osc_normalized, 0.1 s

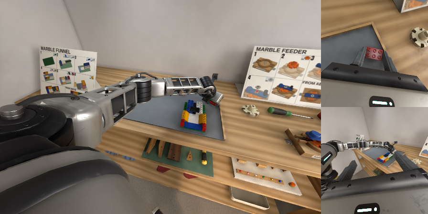R 370 -212 1134, 18 98 -10, 98 -18 1, 110. L 704 202 827, 67 -9 -73, -13 -99 1, 47. Base. Head 43 40. Camera 103 58 1237, 56 52 -64, 68 -74 0

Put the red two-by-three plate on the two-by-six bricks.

[0.000, 0.000, 0.000, 0.000, 0.000, 0.000, -1.00, -0.014, 0.008, 0.083, 0.000, 0.000, 0.014, 0.33, 0.000, 0.000, 0.000, 0.000, 0.000]
